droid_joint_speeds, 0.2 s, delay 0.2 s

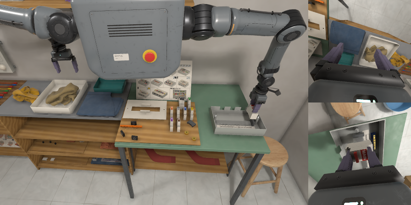R joints 52 90 -115 80 -27 8 2, 179 -675 146, 0 -1 -100, -99 10 0, 44. L joints -13 103 -5 128 -69 -1 129, 310 436 378, 0 0 -100, 0 100 0, 94. Torso joints 743. Base. Camera -668 -65 926, 77 0 -64, -2 -100 -3

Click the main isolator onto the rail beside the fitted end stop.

[-0.39, -0.51, -0.11, -0.56, 0.47, 0.19, 0.28, 0.63, -0.03, 0.00, 0.02, 0.00, 0.00, -0.01, 0.01, 0.00, 0.001, 0.000, 0.000, 0.00]
